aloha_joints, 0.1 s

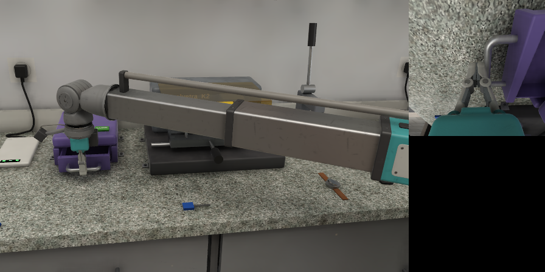R joints 31 258 258 0 -90 -32, 899 -519 36, 0 0 -100, 0 -100 0, 0. Torso joints 581. Camera 787 423 526, -19 -90 -39, -98 19 4
[0.549, 0.258, 0.258, 0.002, -1.576, -0.550, 0.00, 0.581]

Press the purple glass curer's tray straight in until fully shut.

[0.572, 0.266, 0.266, -0.002, -1.573, -0.572, 0.00, 0.581]
